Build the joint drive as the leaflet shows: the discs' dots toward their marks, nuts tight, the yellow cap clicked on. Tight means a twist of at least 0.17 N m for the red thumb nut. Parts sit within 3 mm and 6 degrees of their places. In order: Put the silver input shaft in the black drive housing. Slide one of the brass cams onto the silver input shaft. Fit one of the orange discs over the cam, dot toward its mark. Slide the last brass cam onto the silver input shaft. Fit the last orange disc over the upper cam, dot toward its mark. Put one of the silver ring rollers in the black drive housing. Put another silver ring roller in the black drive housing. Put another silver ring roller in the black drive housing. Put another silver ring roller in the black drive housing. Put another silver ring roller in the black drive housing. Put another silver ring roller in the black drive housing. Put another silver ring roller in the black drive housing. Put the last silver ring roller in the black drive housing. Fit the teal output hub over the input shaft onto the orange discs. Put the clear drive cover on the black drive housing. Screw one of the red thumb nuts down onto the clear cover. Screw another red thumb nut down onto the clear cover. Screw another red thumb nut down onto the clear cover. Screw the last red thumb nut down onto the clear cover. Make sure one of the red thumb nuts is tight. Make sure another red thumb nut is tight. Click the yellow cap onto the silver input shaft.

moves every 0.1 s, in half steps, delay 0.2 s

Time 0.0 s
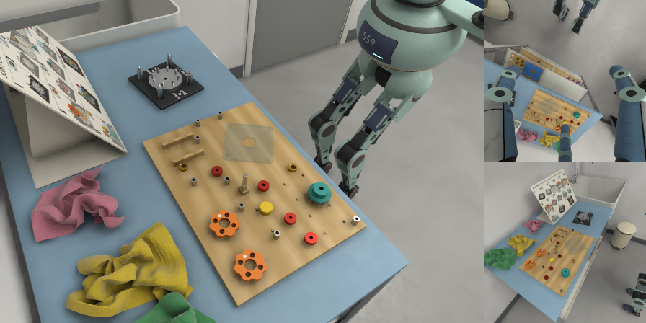C551 R570572444500600501553501415142t500418647i571541647m429541647e620481509

hold
B503502500
B511506500
B522511500
B533516500
B542521500
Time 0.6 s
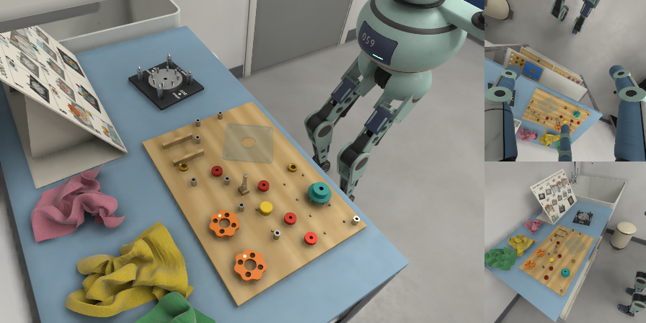C551 R568571442500600500553500415142t500418647i571541647m429541647e619481507

B549525501
B554528501
B556529500
B557529500
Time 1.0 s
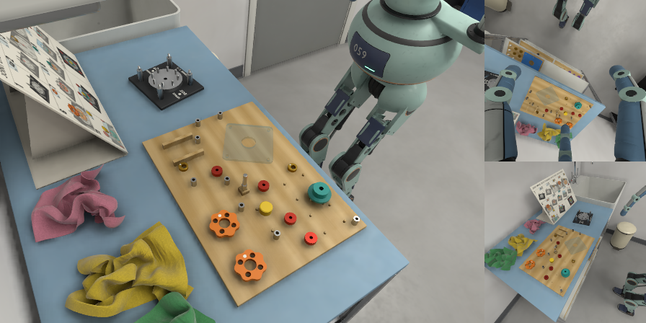C551 R557572423500600500553501415142t500418647i571541647m429541647e609481491

B556529500
B552527501
B545524501
B537519500
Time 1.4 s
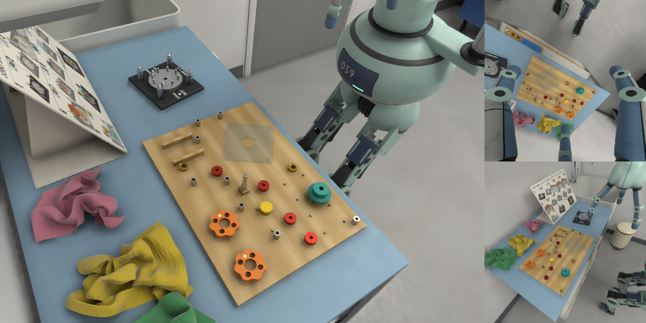C551 R543572399500600501553501415142t500418647i571541647m429541647e595481467

B528514500
B518509500
hold
hold
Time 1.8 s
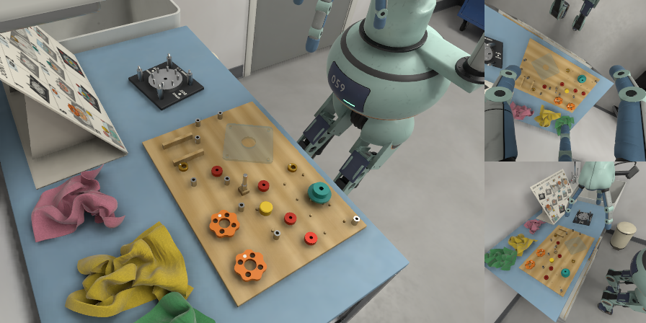C551 R534572384500600501553501415142t500418647i571541647m429541647e585481451

hold
hold
hold
hold
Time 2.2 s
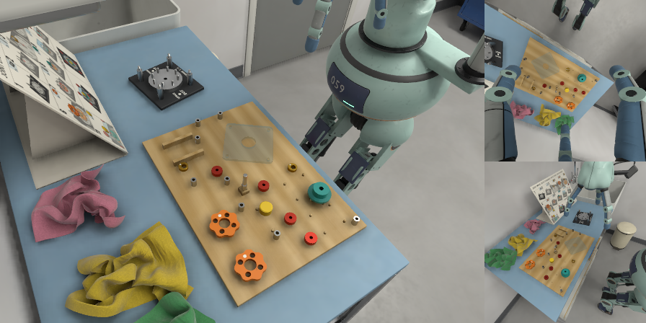C551 R534572385500600501553501415142t500418647i571541647m429541647e585481449

hold
hold
R492514493500496500500t500512500i490494500m510494500
R483530484500492500500
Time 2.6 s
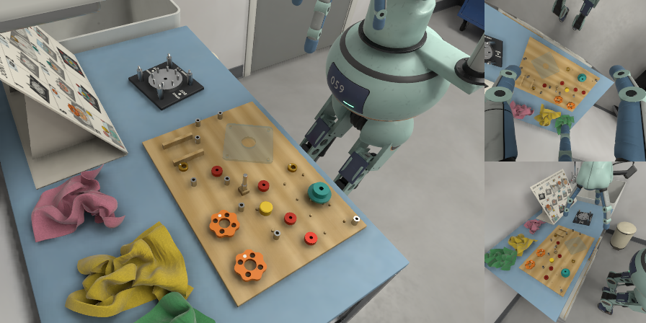C551 R534572384500600501553501415142t500418647i571541647m429541647e585481449

R472552472500486500500t500511500i491495500m509495500
R463568463500482500500t500507499i491495499m509495499
R457580457500480500500t500506500i491495500m509495500
R453584454498478501500t500505500i491495500m509495500
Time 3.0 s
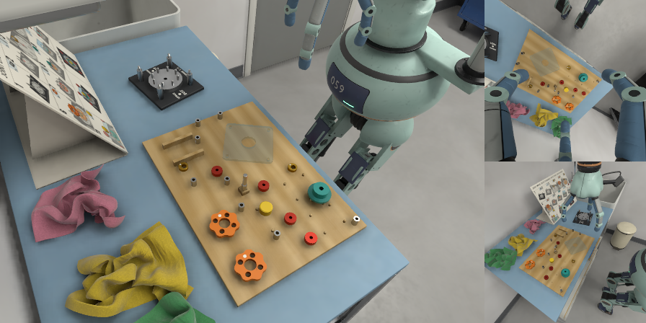C551 R530580380500600501560501420123t500431647i560535647m440535647e580482444

R452588455498476501500t500506500i490494500m510494500
R452588455499476503500t500507500i490494500m510494500
R453586454499476503500t500508500i490494500m510494500
R453586454498476501500t500508500i490494500m510494500
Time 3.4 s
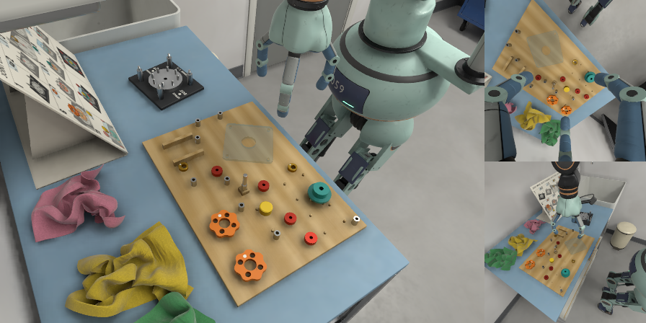C551 R520598370501600501572500431101t500438647i549528647m451528647e567487428

R453584454498478501500t500508500i490494500m510494500
R454584456498478501500t500508500i490494500m510494500
R462576461498480501500t500508500i489494500m511494500
R469562471499484503500t500511500i489494500m511494500
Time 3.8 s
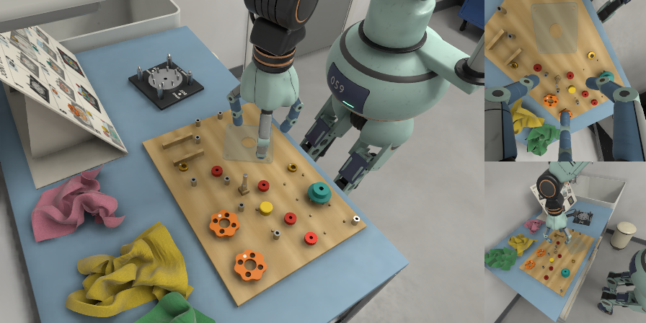C551 R510617360501600501583500444077t500448647i537521647m463521647e555498414

R482542482t500512500i489494500m511494500
R492528493498496501500t500512500i489494500m511494500
R496514497t500512500i489494500m511494500
Rt500513500i495497500m505497500
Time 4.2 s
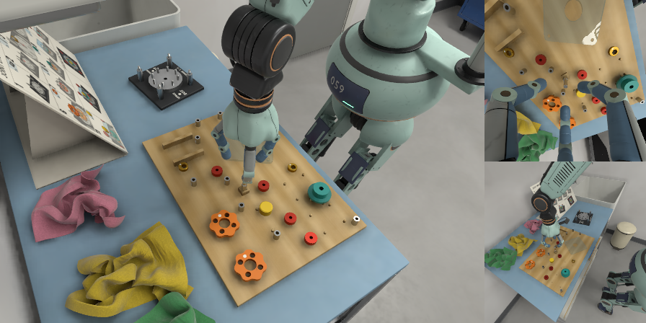C551 R504629355500600501588500453049t500461647i525515647m475515647e547508405

Rt500513500i495497500m505497500
Ri498499499m502499499
Rt500508497i487492494m513492494
Rt500502500i499499500m501499500
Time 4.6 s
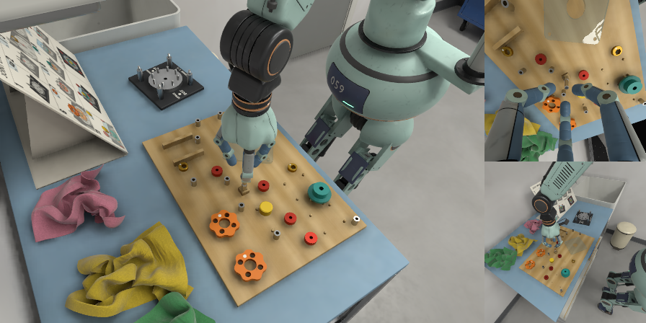C551 R504630355500600501588500453027t500476647i517510647m483510647e546509405

R502506499500514500500t500508497i491495496m509495496
R502516499500532500500t500498501i505503502m495503502
R501526502500550500500t500501501
R501532502500564500500
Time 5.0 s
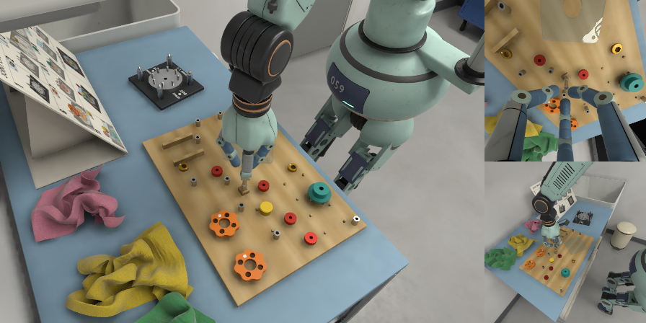C551 R504631355500600501585500447012t500483645i511506644m489506644e546509404

R500534500500570500500
R502534499500570500500
R502534499498568501500
R503534501500568500500
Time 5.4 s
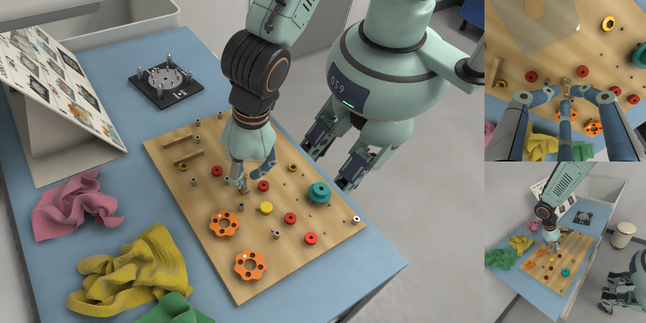C551 R504637355500600501551500414020t500482647i515509646m485509646e544513402

R501526502500554500500
R500518500500538500500
R500508500500520500500
R500502500
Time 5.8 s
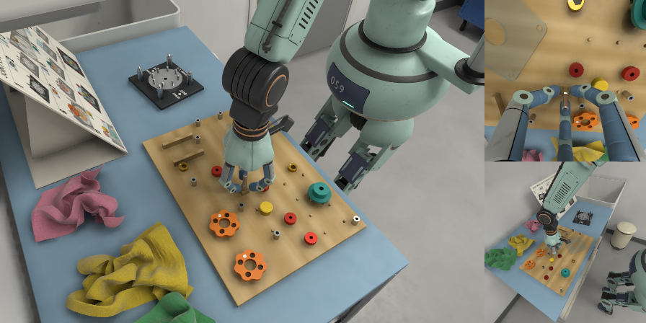C551 R505644355500600501510501400020t500482647i515509646m484509646e543516400

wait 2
Rt500505500i497498501m503498501
hold
Rt500505500i496498500m504498500
Rt500505500i495497500m505497500
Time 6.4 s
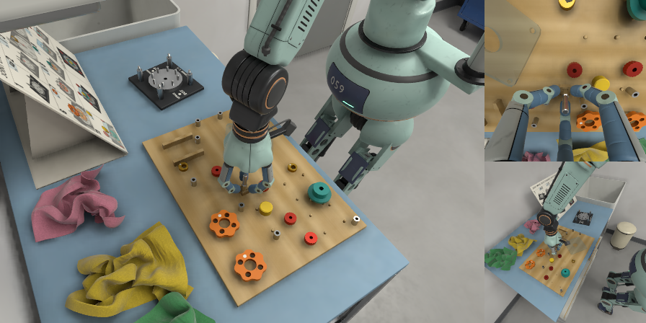C551 R505645355500600501504501400019t500483647i515509646m485509646e542517400

Rt500505500i495497500m505497500
Rt500505500i495497500m505497500
Rt500502499i497499498m503499498
Rt500505497i493496496m507496496
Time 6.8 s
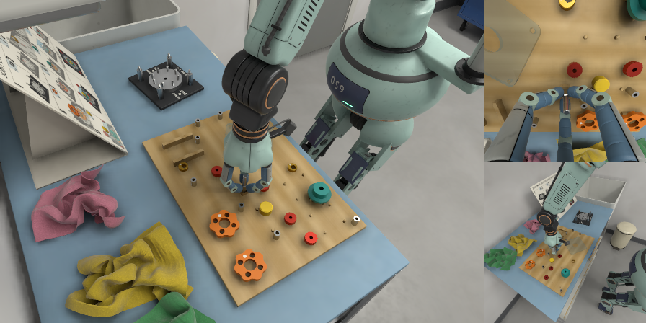C551 R505644355500600501504501400008t500489647i511506647m489506647e542517400

hold
Ri494496496m506496496
hold
hold
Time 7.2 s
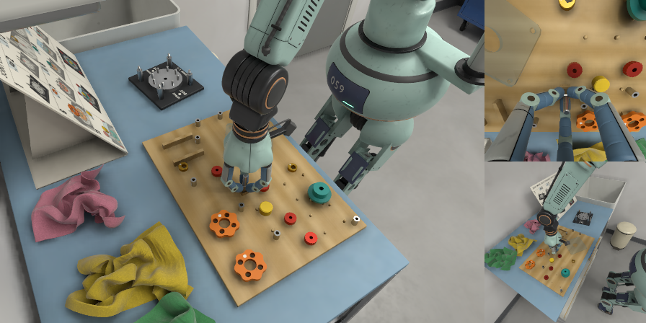C551 R505645355500600501504501400006t500490647i510506647m490506647e542517400

R500482500
R499464503
R488454520
R473454543500498500500
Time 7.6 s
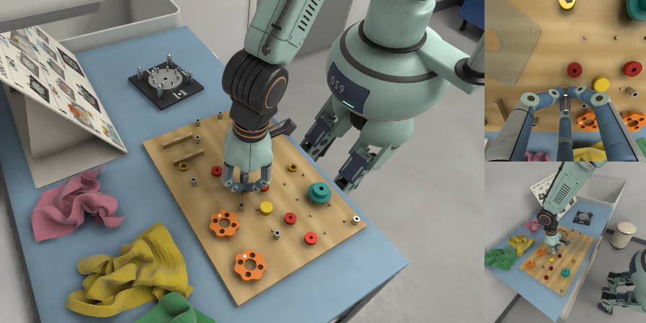C551 R505643355500600501504501400006t500490647i510506646m490506646e543516400

R458466570500496500500
R448484586500496500500
R443492593500494500500
R443494593501494502500
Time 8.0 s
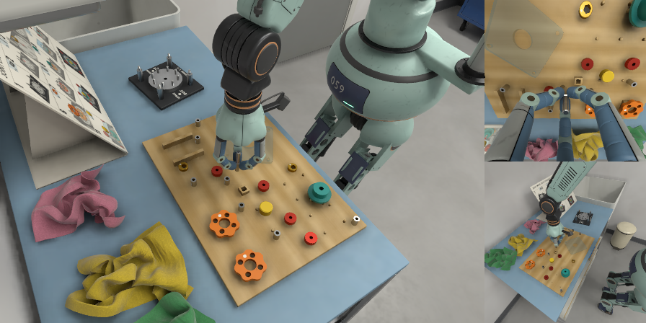C551 R500634364500600500506500400006t500490647i510506646m490506646e543510407

R443492593501494502500
R444492595502494499500
R444492595502496499500
R441492594503496501500
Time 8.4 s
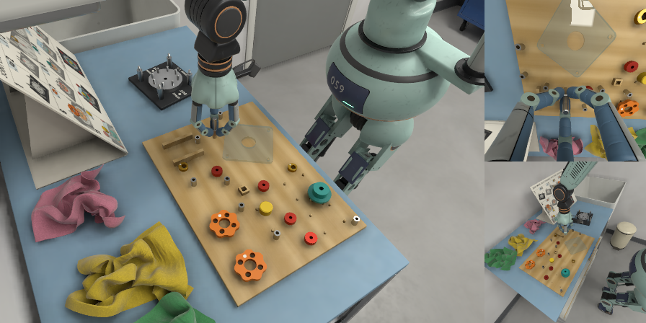C551 R487633384500600500510500400006t500490647i510506646m490506646e538507418

R443492593501494502500
R445492592501494502500
R445492592501494502500
R444492595503494501500
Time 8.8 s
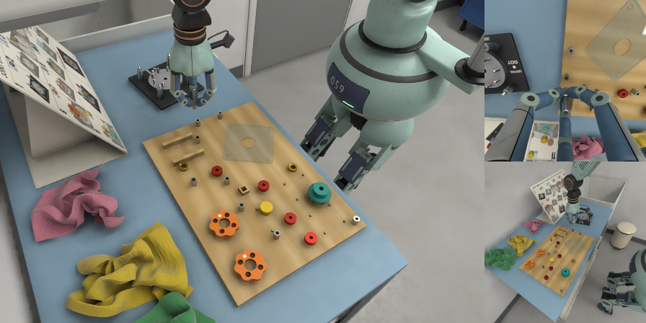C551 R475631404500600500514500401006t500490647i510506646m490506646e533507427

R442490596503494501500
R445492592
R448502586500496500500
R453514574501494502500
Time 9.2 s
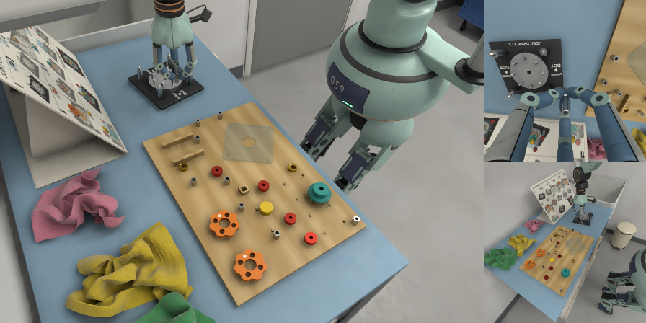C551 R463629425500600500518500402006t500490647i510506646m490506646e528509436

R469532548
R486546521
R498544505
R500530500
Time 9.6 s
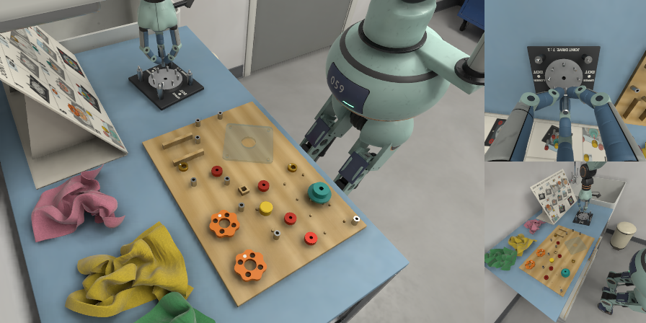C551 R453632440500600500521500402006t500490647i510506646m490505646e521515443

R502514499i495497497m505497497
hold
hold
R502508499
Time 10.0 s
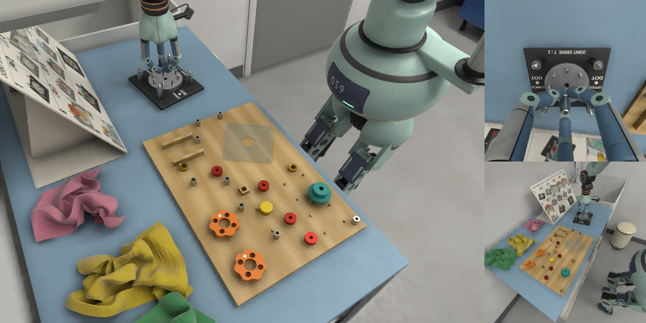C551 R453639441499600501521501402006t500490647i510506646m490506646e518518443

R504514500499500498500
R504516500
R500512500
hold
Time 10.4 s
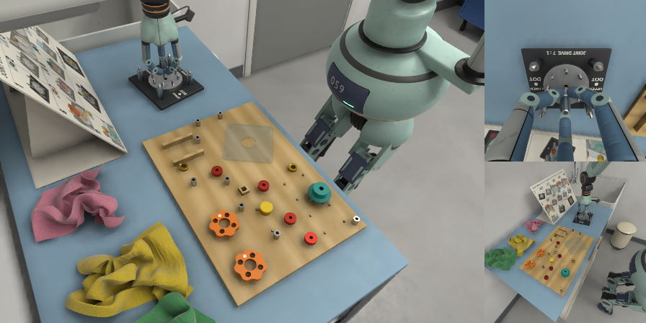C551 R453640441500600500521500402006t500490647i510506646m490506646e518519443

R500502500
hold
hold
R500506500
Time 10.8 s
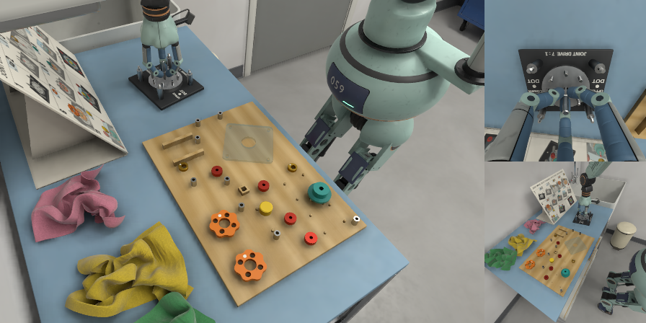C551 R453642441500600500521500402006t500490647i510506646m490506646e517520443

R500510500
R500510500
R500506500
hold
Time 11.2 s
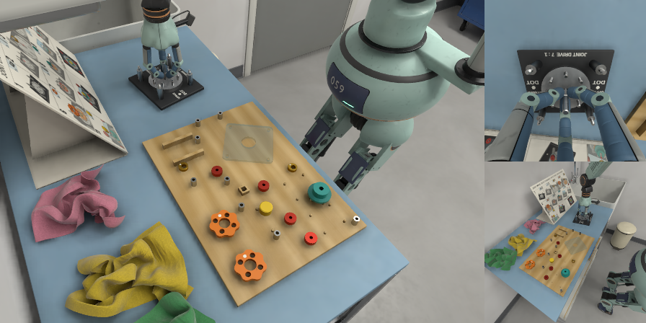C551 R453643441500600500521500402006t500490647i510506646m490506646e517520443

hold
R500500500
hold
Rt500504498i496498498m504498498
Rt500501499i499499499m501499499
Rt500499500i501500500m499500500
Rt500496500i503501500m497501500
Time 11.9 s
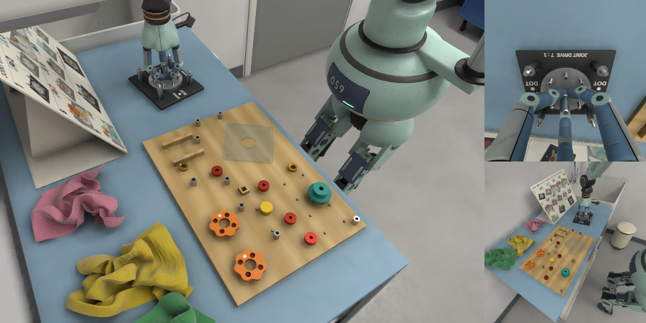C551 R453644441500600500521500402006t500490647i510506646m490506646e516521443

Rt500495500i504502500m496502500
Rt500493500i505503500m495503500
Rt500496500i503502500m497502500
hold
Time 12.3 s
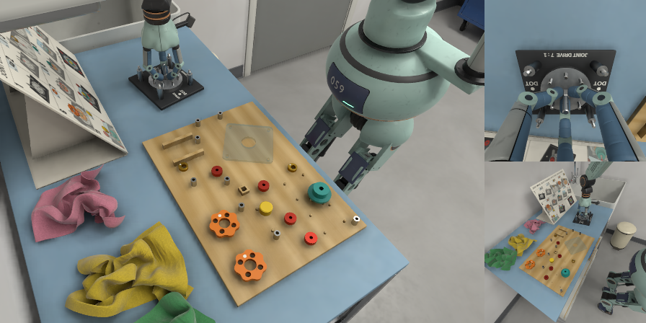C551 R453644441500600500521500402012t500487647i512507646m488507646e516521443

hold
hold
R500482500t500495500i504502500m495504500
R500462500m494504500
R502444499t500496500m496503500
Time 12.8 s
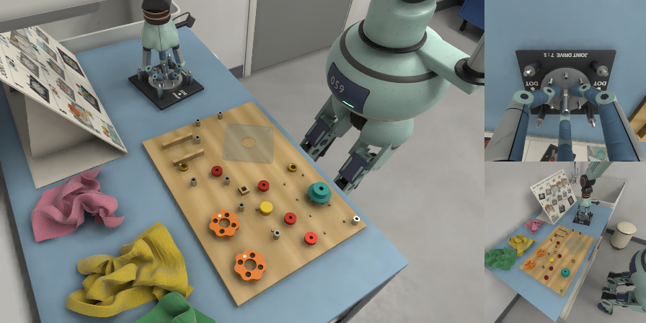C551 R453644441500600500521500402019t500483647i515509646m485508646e516521443

R506440495m499501500
R528452476500510500500
R554472452500520500500
R572492435500526500500m500499500
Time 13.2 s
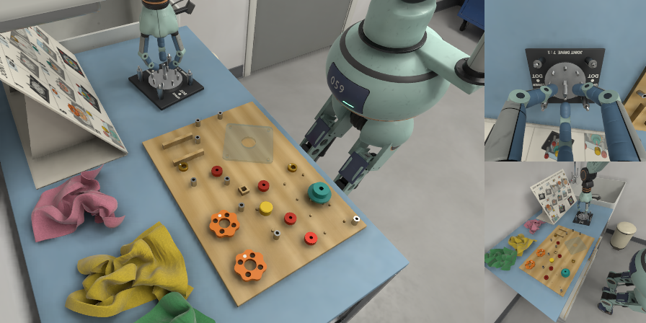C551 R454633441500600500521500402029t500478647i519511646m480512646e521515443

R580506429499530498500
R584514427499530498500
R584514424499530498500
R583514425499530498500
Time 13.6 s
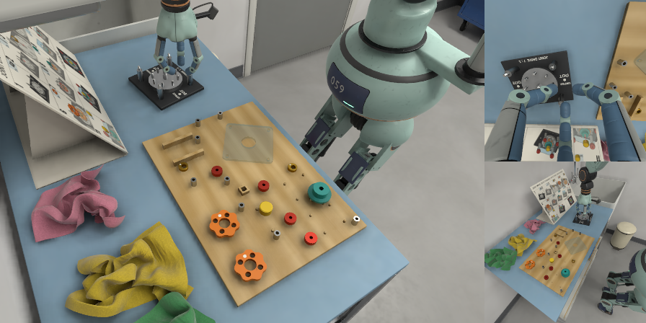C551 R468631428499600500503500400028t500478647i519511646m481511646e530507438

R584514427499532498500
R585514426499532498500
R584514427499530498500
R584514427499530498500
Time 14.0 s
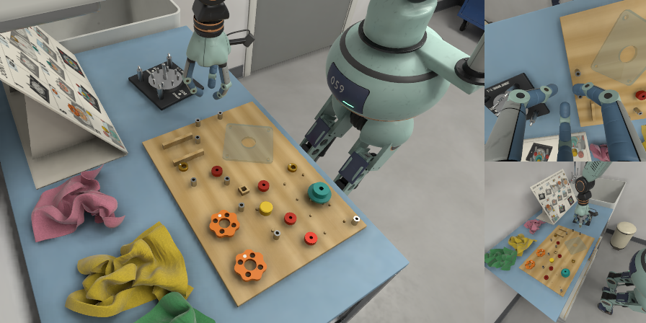C551 R486634412499600501480500402028t500478647i519511646m481511646e538502430

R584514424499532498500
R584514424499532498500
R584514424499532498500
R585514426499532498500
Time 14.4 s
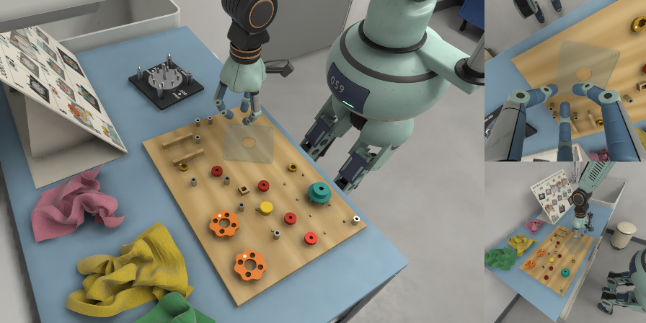C551 R505637396500600501458501409028t500478647i519511646m481511646e544501421

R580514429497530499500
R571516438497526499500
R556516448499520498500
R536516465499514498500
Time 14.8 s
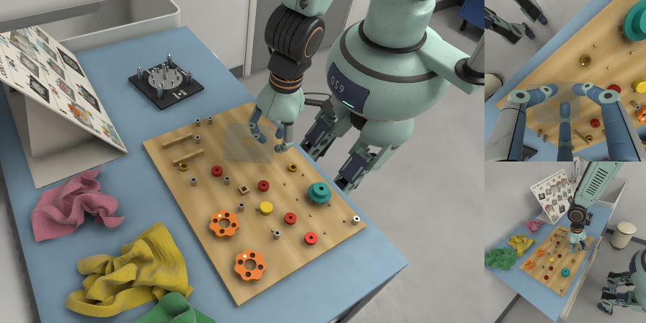C551 R523640380499600501438500421028t500478647i519511646m481511646e551501412

R518516484
R507512496
hold
hold
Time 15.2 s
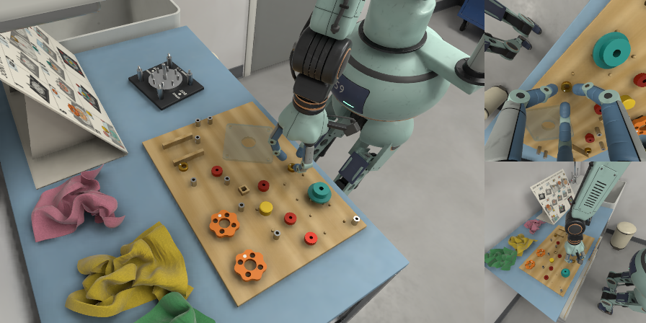C551 R531643372500600501430500429028t500478647i519511646m481511646e554504406

R500500500500502500500
hold
hold
R499510498500498500500
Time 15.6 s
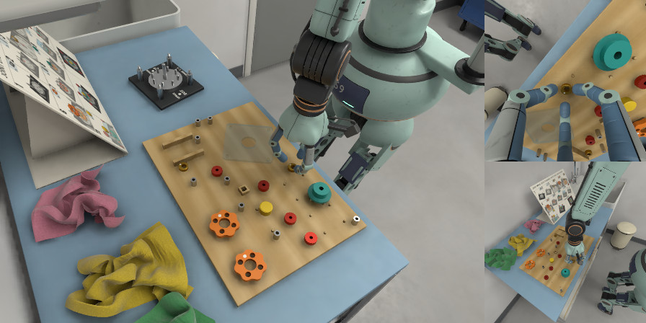C551 R532644372500600500430500429028t500478647i519511646m481511646e553504406

R501520497500496500500
R501522497500496500500
R500516500
R500508500
